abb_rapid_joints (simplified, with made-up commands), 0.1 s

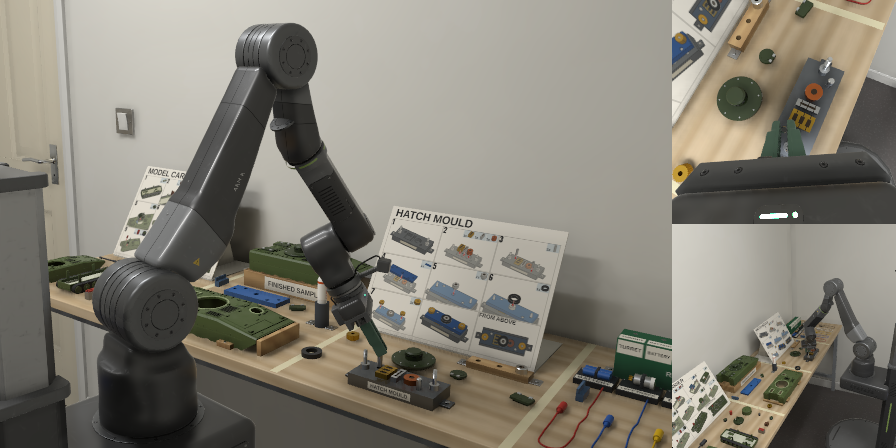R joints 7 40 101 126 -27 93, 513 -97 66, 30 -40 -86, -80 -59 0, 9. Torso joints 465. Base. Camera -489 -840 593, 74 64 -22, 66 -75 2
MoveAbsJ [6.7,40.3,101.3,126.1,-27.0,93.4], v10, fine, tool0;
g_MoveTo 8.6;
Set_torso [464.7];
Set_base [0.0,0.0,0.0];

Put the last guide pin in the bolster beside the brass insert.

MoveAbsJ [6.6,41.3,101.0,125.4,-26.6,94.5], v40, fine, tool0;
g_MoveTo 0.0;
Set_base [0.0,0.2,0.0];
